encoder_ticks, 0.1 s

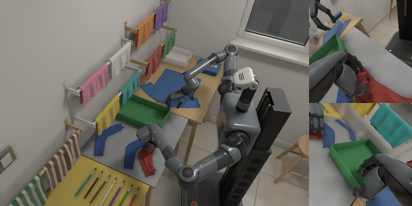R joints 57 118 -59 142 -106 46 -126, 401 -241 132, 0 0 -100, 100 5 0, 40, tips 17 19 123, 26 75 124, 6 75 124, -15 75 121. L joints 65 55 -65 104 106 -70 -57, 512 74 51, 6 11 -99, 38 92 13, 42, tips 16 -18 123, 26 -77 124, 6 -77 125, -15 -76 121. Torso joints 548. Base. Camera 465 1039 1346, 4 -73 -68, -99 -12 7
2691,3388,1373,3668,843,2571,614,40,17,19,123,26,75,124,6,75,124,-15,75,121,2788,2674,1304,3232,3249,1256,1403,42,16,-18,123,26,-77,124,6,-77,125,-15,-76,121,548,0,0,2048

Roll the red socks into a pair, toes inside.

2691,3387,1373,3668,843,2572,614,40,17,19,123,26,75,124,6,74,124,-15,75,121,2758,2674,1332,3199,3297,1261,1348,43,17,-18,123,26,-77,124,6,-77,124,-15,-77,121,548,0,0,2048
